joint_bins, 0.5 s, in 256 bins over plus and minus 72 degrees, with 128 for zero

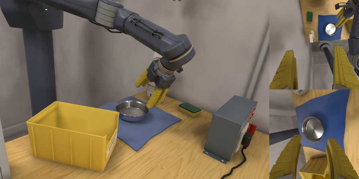R joints 77 -9 95 47 44 140 43, 661 -299 142, -37 39 -84, 58 -61 -54, 79. L joints 122 -5 -125 49 -75 105 160, 693 -44 507, 0 0 -100, -48 -88 0, 110. Camera 718 -1006 439, -14 92 -37, 98 18 9

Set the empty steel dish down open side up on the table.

128 128 128 129 128 128 127 254 128 128 128 128 128 128 128 255
